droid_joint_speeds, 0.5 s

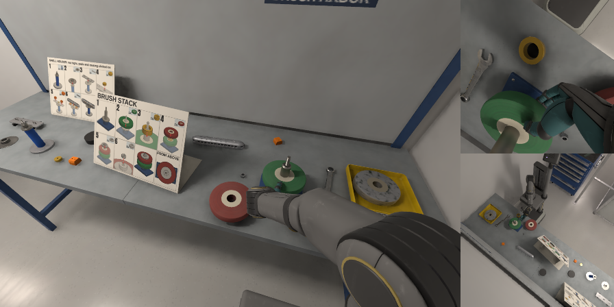R joints -33 10 5 129 -77 34 -65, 470 138 78, 96 -23 -15, -14 5 -99, 25, tips 13 22 104, 18 59 106, 3 60 105. Torso joints 527. Base. Head 16 43. Camera 19 182 625, 71 20 -68, 27 -96 0

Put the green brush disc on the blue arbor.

[-0.05, -0.10, 0.07, 0.09, 0.15, 0.08, -0.06, 0.43, 0.000, -0.023, 0.002, 0.000, 0.021, 0.001, 0.000, 0.020, 0.001, 0.000, 0.000, 0.000, 0.000, 0.00, 0.00]
